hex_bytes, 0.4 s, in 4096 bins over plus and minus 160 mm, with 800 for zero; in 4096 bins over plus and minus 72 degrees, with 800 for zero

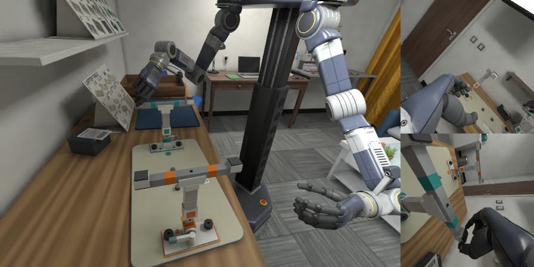R -218 253 649, -63 75 -21, 31 0 -95, 21, tips 15 22 125, 16 72 126, 6 43 74, -10 41 64, -21 39 58. L 287 365 330, -86 7 50, 51 6 86, 51, tips 15 -14 124, 21 -80 126, 4 -80 126, -12 -80 122, -27 -82 109. Base. Camera 1298, 3 51 86, 100 -5 0

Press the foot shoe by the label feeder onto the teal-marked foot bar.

7807FB7818028077FFCDD7FD8218007FE7D98008008008008007F480A800800800800800800800800800782800800800800800800800800800800800800800800800800800800
